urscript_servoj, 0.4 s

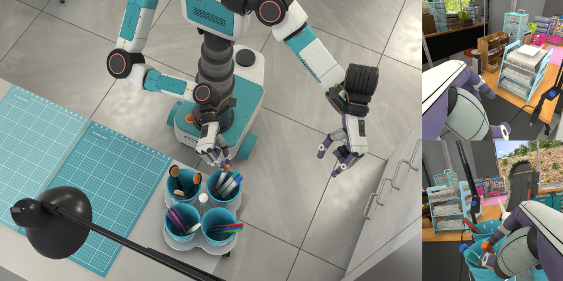R joints 51 5 -77 105 -17 -64 116, 484 256 165, 33 77 -55, 93 -16 33, 0, tips 15 36 122, 16 62 122, 7 33 70, -8 29 64, -17 31 56. L joints 32 57 34 114 50 -102 62, 462 516 408, 58 -33 -75, -57 -82 -7, 24, tips 15 -18 122, 16 -77 123, 7 -36 86, -9 -31 78, -19 -32 71. Torso joints 344. Camera 1072 454 1603, -40 -17 -90, -44 90 3
servoj([0.8876, 0.0798, -1.3468, 1.8408, -0.2996, -1.1150, 2.0185]) # right
rq_move(255) # right
set_thumb([0.015, 0.036, 0.122]) # right
set_index([0.016, 0.062, 0.122]) # right
set_middle([0.007, 0.033, 0.070]) # right
set_ring([-0.008, 0.029, 0.064]) # right
set_little([-0.017, 0.031, 0.056]) # right
servoj([0.5522, 0.9947, 0.5996, 1.9918, 0.8813, -1.7866, 1.0879]) # left
rq_move(190) # left
set_thumb([0.015, -0.018, 0.122]) # left
set_index([0.016, -0.077, 0.123]) # left
set_middle([0.007, -0.036, 0.086]) # left
set_ring([-0.009, -0.031, 0.078]) # left
set_little([-0.019, -0.032, 0.071]) # left
set_torso([0.344])

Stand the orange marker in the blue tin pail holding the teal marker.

servoj([0.8859, 0.0859, -1.3465, 1.8447, -0.2998, -1.1145, 2.0182]) # right
set_thumb([0.015, 0.035, 0.122]) # right
set_ring([-0.009, 0.029, 0.064]) # right
rq_move(192) # left
set_index([0.015, -0.077, 0.123]) # left
set_middle([0.007, -0.037, 0.087]) # left
set_ring([-0.009, -0.031, 0.077]) # left
set_little([-0.018, -0.032, 0.070]) # left
